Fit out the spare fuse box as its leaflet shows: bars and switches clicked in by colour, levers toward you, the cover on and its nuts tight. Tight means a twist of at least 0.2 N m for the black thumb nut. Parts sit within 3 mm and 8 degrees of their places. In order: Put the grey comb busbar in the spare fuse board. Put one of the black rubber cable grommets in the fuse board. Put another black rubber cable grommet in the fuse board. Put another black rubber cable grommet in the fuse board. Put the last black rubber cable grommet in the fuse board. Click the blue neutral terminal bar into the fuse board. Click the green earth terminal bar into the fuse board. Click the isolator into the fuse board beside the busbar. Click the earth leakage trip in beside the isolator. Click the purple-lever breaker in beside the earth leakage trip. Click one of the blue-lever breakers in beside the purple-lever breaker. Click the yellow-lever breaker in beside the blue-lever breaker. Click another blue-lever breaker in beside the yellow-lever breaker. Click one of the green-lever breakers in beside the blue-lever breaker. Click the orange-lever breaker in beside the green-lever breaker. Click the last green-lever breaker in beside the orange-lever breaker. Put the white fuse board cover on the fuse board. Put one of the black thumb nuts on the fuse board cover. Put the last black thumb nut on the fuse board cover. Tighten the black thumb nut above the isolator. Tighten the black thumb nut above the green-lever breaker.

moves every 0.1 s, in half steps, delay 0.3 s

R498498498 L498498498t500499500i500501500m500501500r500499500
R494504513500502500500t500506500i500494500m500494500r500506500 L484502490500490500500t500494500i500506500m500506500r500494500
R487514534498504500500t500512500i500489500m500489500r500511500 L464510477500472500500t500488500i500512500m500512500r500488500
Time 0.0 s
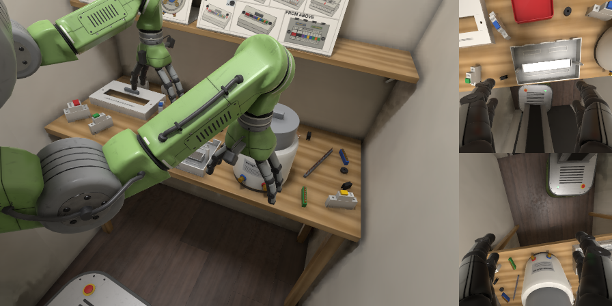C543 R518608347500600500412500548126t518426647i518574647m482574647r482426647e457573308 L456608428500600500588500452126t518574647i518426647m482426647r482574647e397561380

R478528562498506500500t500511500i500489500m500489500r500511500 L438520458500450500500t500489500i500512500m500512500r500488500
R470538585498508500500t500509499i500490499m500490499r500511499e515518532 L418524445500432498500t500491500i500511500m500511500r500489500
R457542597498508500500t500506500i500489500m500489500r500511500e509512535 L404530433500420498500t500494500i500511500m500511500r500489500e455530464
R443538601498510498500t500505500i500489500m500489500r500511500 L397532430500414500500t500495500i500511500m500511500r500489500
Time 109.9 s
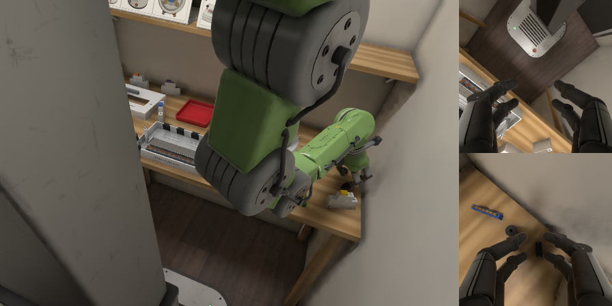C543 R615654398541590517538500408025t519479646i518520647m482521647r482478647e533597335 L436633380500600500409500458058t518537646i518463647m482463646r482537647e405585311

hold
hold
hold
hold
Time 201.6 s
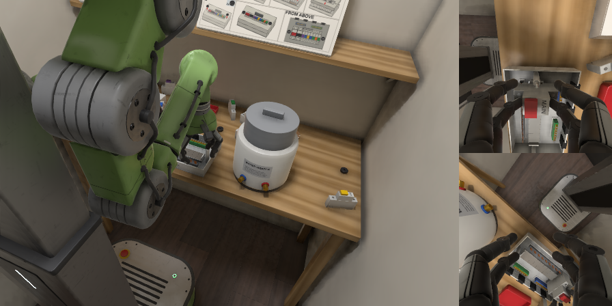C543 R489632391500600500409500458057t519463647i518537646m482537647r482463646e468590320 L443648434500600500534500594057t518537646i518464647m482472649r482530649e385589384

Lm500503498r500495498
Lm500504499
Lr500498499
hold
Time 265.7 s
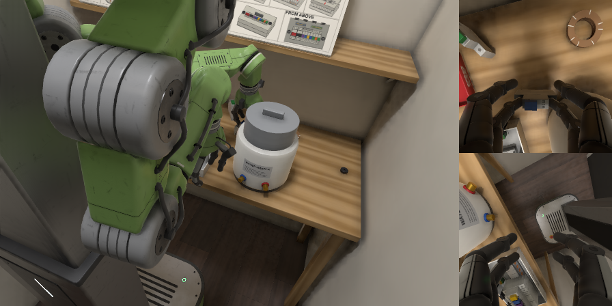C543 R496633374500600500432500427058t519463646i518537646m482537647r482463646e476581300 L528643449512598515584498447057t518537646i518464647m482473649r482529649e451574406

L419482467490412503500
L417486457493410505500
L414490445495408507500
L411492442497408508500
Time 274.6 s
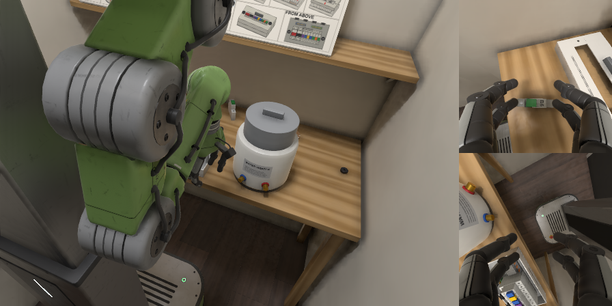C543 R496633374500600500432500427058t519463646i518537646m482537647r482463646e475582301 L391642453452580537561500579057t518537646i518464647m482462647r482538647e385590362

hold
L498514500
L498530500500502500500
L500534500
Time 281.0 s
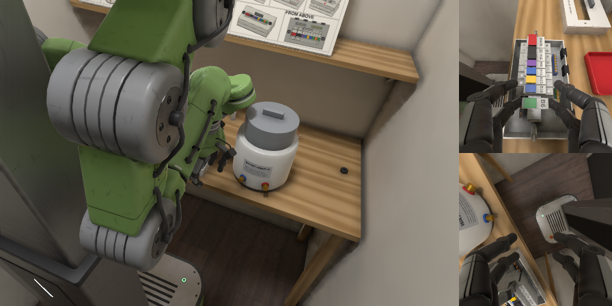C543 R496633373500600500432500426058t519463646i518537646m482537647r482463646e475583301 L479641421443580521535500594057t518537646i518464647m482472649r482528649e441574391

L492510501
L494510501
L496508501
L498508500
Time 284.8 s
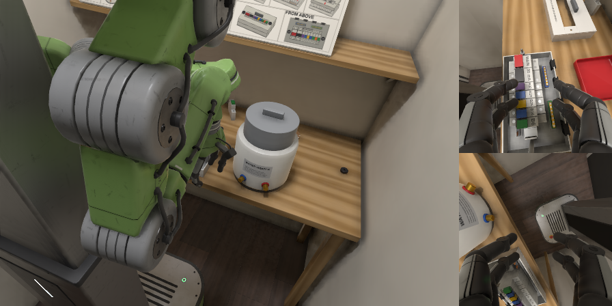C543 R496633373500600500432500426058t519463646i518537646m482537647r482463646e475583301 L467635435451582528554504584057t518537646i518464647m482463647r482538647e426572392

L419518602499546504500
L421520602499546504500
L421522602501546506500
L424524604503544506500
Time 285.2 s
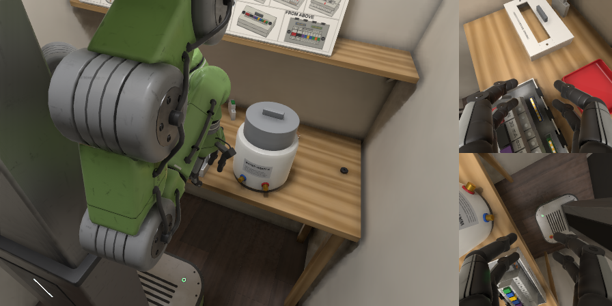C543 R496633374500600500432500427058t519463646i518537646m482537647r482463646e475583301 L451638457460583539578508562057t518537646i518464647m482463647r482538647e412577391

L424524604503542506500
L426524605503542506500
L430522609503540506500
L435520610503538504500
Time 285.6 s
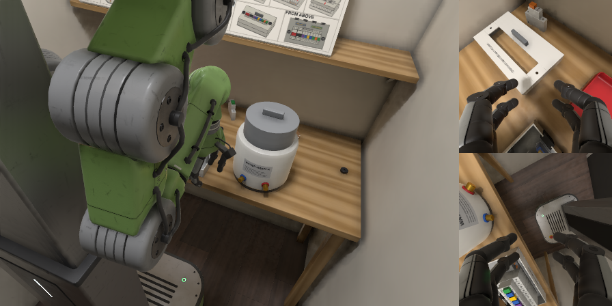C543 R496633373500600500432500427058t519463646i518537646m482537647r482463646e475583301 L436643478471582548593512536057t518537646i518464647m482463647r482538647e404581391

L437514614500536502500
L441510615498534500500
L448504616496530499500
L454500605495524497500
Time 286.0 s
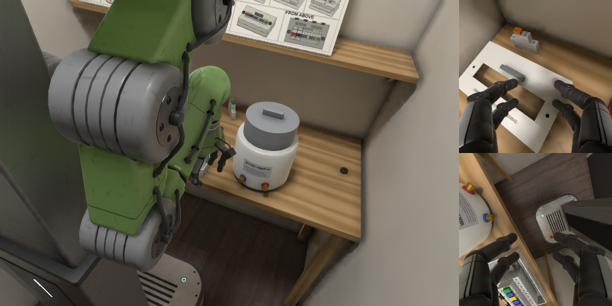C543 R496633373500600500432500427058t519463646i518537646m482537647r482463646e475583301 L422647501482582554598515510057t518537646i518464647m482463647r482538647e403582398

L462496592495520497500
L472496575495518497500
L478496562495514497500
L484498545497510496500
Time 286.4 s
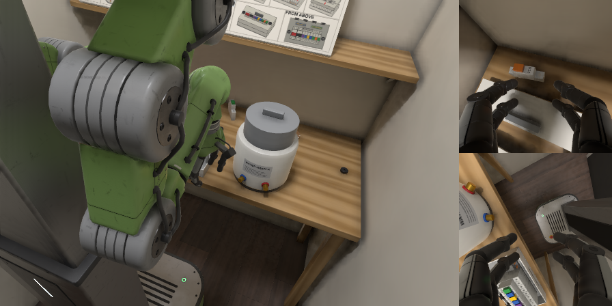C543 R496633374500600500432500427058t519463646i518537646m482537647r482463646e475583301 L413648523493584553599514492057t518537646i518464647m482463647r482538647e403579416

L488498532497506496500
L493498519
L495498511500502498500
hold
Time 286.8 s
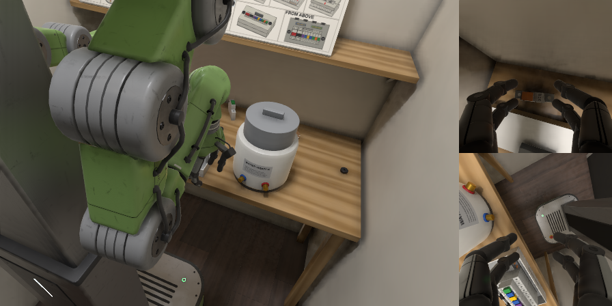C543 R496633374500600500432500427058t519463646i518537646m482537647r482463646e475583301 L410648533499586551598511484057t518537646i518464647m482463647r482538647e401575427

hold
hold
hold
hold
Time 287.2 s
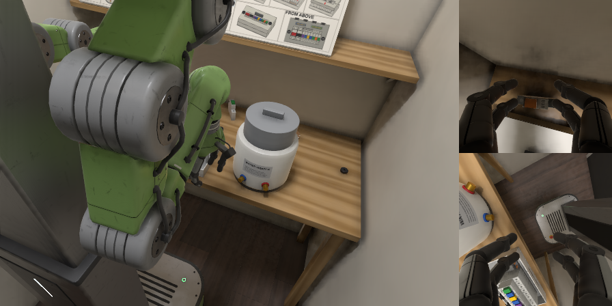C543 R496633374500600500432500427058t519463646i518537646m482537647r482463646e475583301 L409648535500586551598510483057t518537646i518464647m482463647r482538647e401575429

L502496498
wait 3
L500504498
L500510498
L500510498
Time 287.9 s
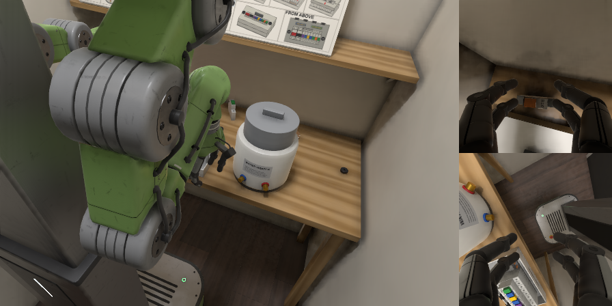C543 R496633374500600500432500427058t519463646i518537646m482537647r482463646e475583301 L410647535500586551598510483057t518537646i518464647m482463647r482538647e401575429

L500504498
hold
L502500498
hold
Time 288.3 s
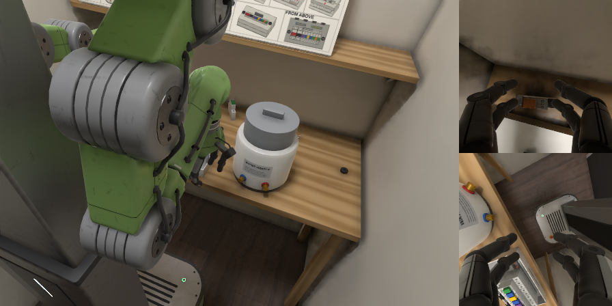C543 R496633374500600500432500427058t519463646i518537646m482537647r482463646e475583301 L410649535500586551598510483057t518537646i518464647m482463647r482538647e401575429

L500498498
Lm500510500r500490500
Lm500513501r500486500
Lm500513500r500486500
Lm500513500r500487500
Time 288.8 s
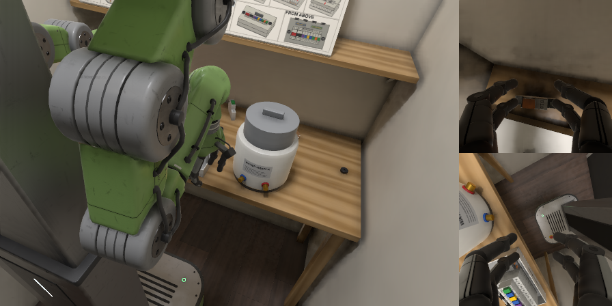C543 R496633374500600500432500427058t519463646i518537646m482537647r482463646e475583301 L410649535500586551598510483057t518537646i518464647m482463647r482537647e401575429

Lm500514499r500486499
Lr500485498
hold
Lm500514497
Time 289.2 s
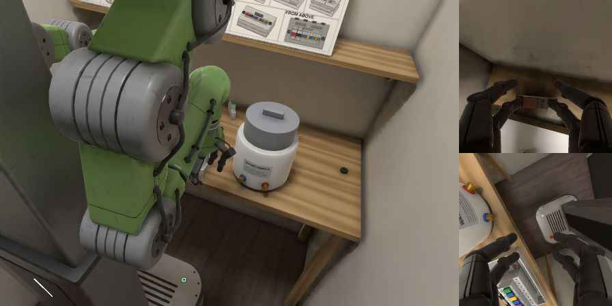C543 R496633374500600500432500427058t519463646i518537646m482537647r482463646e475583301 L410649535500586551598510483057t518537646i518464647m482471648r482528648e401575429

hold
Lr500486497
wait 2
L507492495502500502500
L521482489506500503500
L541476478511500505500
L561478463515500504500
L586476448517498504500
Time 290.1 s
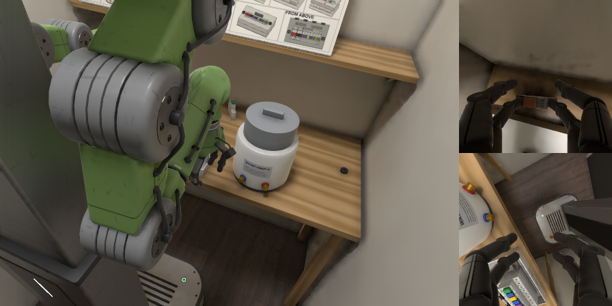C543 R496633374500600500432500427058t519463646i518537646m482537647r482463646e475583301 L411649534499586551598511483057t518537646i518464647m482471649r482528649e402576427

L601474439519496505500
L606474435519492503500
L607476430516490500500
L605474429514486496500
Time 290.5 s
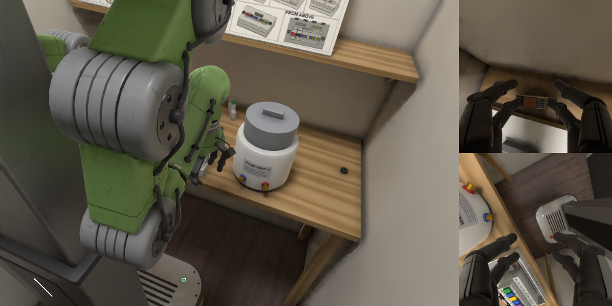C543 R496633374500600500432500427058t519463646i518537646m482537647r482463646e475583301 L425644526496580560598515485057t518537646i518464647m482471649r482528649e407580414

L603472425509482495500
L598472422503478490500
L594470418498474486500
L591470415494470483500
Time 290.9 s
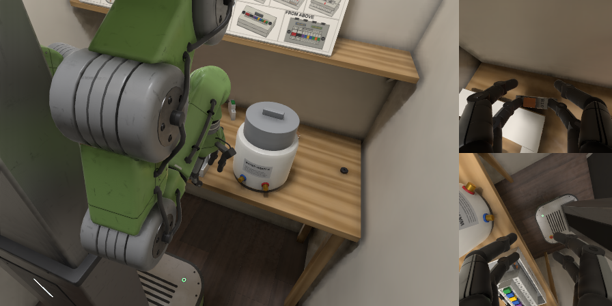C543 R496633374500600500432500427058t519463646i518537646m482537647r482463646e475583301 L447638512491573568599516496057t518537646i518464647m482471649r482528649e412582404

L588472411491464481500
L584476407489460477500
L581478402487456478500
L577482398487452478500
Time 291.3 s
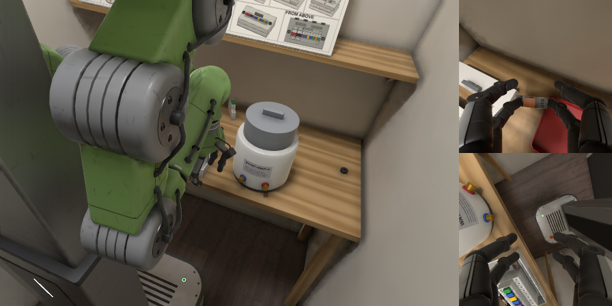C543 R496633374500600500432500427058t519463646i518537646m482537647r482463646e475583301 L466632495486575565599506515057t518537646i518464647m482471649r482528649e420580402

L570486395485448478500
L561492388483444480500
L552494384484442484500
L536498380482442490500
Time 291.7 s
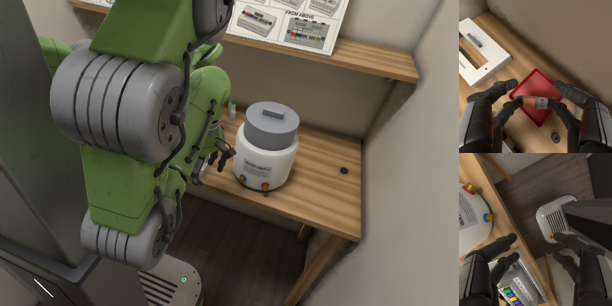C543 R496633374500600500432500427058t519463646i518537646m482537647r482463646e475583301 L482629474479582554589493545057t518537646i518464647m482471649r482528649e431575401

L519502378481442497500
L497508379480446505500
L480514384481452511500
L468518400484462514500
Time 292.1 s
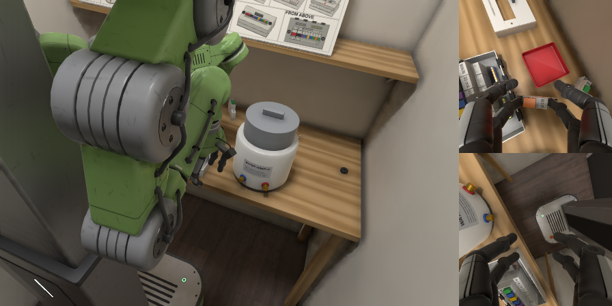C543 R496633374500600500432500427058t519463646i518537646m482537647r482463646e475583301 L491628450469589535563491577057t518537646i518464647m482471649r482528649e440570398

L465522420486472514500
L470526444488482512500
Re500502500 L477530463489488510500e502498498
L485530480e504506499
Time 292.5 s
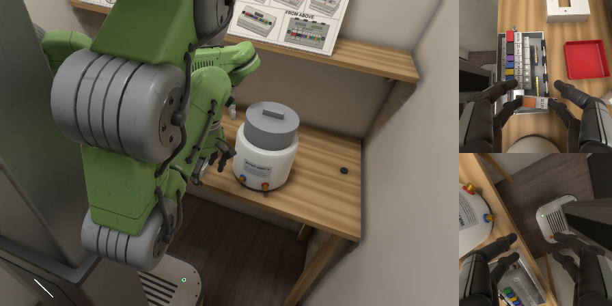C543 R496633373500600500432500427058t519463646i518537646m482537647r482463646e475583301 L487631427455588515537503593057t518537646i518464647m482471649r482528649e442568395

L493528491496496503500e502512500
Re498496500 L495522497e500516500
L498514498e500512500
L498510498e498506500
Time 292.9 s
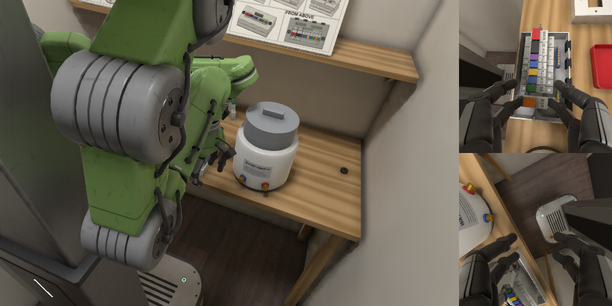C543 R496633373500600500432500427058t519463646i518537646m482537647r482463646e475584301 L483637420450586507530510595057t518537646i518464647m482471649r482528649e442570394

Le500502500
L498500500
hold
hold
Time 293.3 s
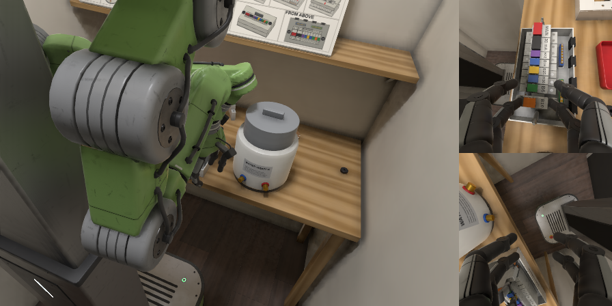C543 R496633374500600500432500427058t519463646i518537646m482537647r482463646e475583301 L483641420449586506529510595057t518537646i518464647m482471649r482528649e443571394

L498498500
hold
hold
hold
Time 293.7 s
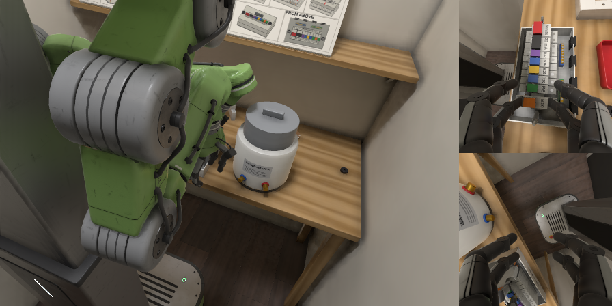C543 R496633373500600500432500427058t519463646i518537646m482537647r482463646e475583301 L483641420449586506529510595057t518537646i518464647m482471649r482528649e443571394

hold
L496500501
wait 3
L492502501
L488508502502500500500
L490510501
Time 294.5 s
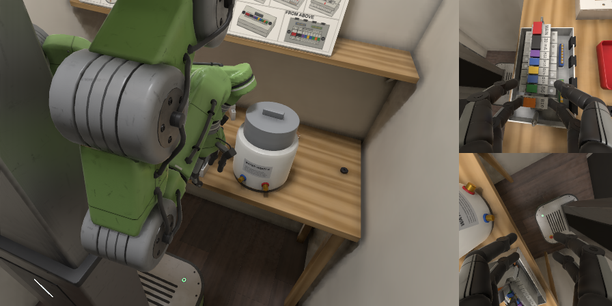C543 R496633373500600500432500427058t519463646i518537646m482537647r482463646e475583301 L483641420449586506529510595057t518537646i518464647m482471649r482528649e442571395

L494510501
L496508501
L498510500
L498510500
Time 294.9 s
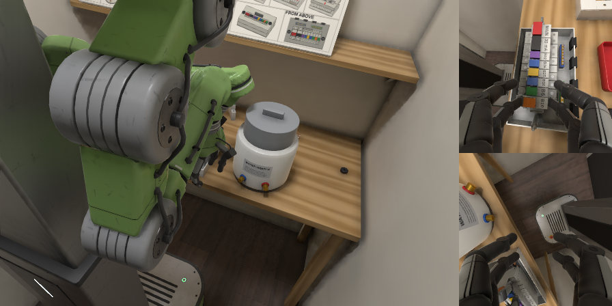C543 R496633373500600500432500427058t519463646i518537646m482537647r482463646e475583301 L482642420449586507529510595057t518537646i518464647m482471649r482528649e441573394

L498510500
L498512500
L496516499
L494518499
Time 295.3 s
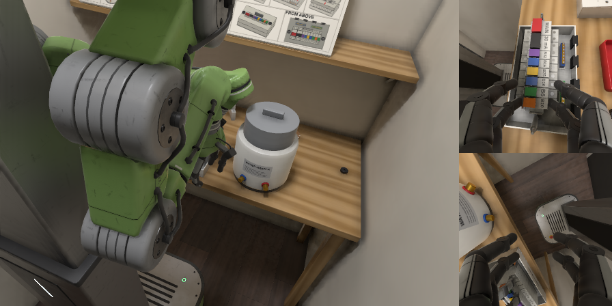C543 R496633373500600500432500427058t519463646i518537646m482537647r482463646e475583301 L482645421449586507529510595057t518537646i518464647m482471649r482528649e441574394

L492520499
L492520497
hold
L491512495
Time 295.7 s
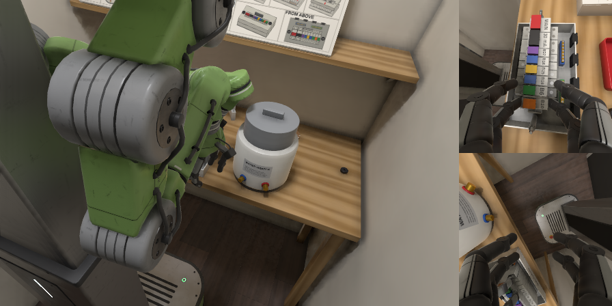C543 R496633373500600500432500427058t519463646i518537646m482537647r482463646e475583301 L482645421450587507529508595057t518537646i518464647m482471649r482527648e442575394

L491506495
L492500497
L494496497
hold
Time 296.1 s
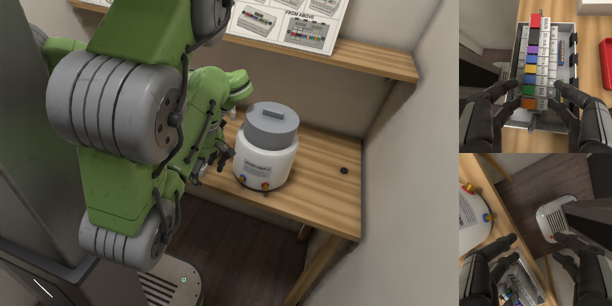C543 R496633373500600500432500427058t519463646i518537646m482537647r482463646e475584301 L482646421451587508529508595057t518537646i518464647m482471649r482527648e441575394

hold
hold
L496490499m500513497
L498482498r500485497
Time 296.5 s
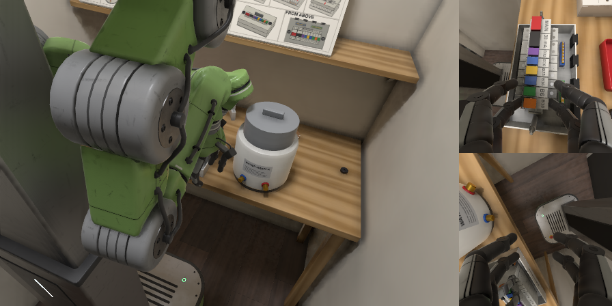C543 R496633374500600500432500427058t519463646i518537646m482537647r482463646e475584301 L482645421450586507529509595057t518537646i518464647m482472649r482528649e441575394

L498478498
L498480498
L496486501
L496492501
